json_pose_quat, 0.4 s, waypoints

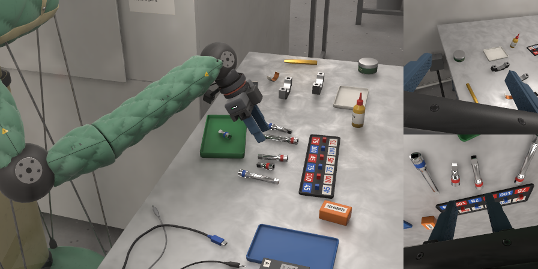R 721 127 91, 49 8 -87, -16 99 0, 41. L 551 800 321, 87 -27 -41, -34 -94 -10, 110. Camera 1130 -1003 816, -39 76 -52, 90 43 -5
{"right": {"position": [0.721, 0.127, 0.091], "rotation": [0.259, -0.077, 0.963, 0.021], "gripper": 0.041}, "left": {"position": [0.551, 0.800, 0.321], "rotation": [0.049, 0.823, -0.172, 0.539], "gripper": 0.110}}

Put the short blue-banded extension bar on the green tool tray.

{"right": {"position": [0.708, 0.099, 0.130], "gripper": 0.046}, "left": {"position": [0.551, 0.800, 0.322], "rotation": [0.048, 0.823, -0.172, 0.540]}}
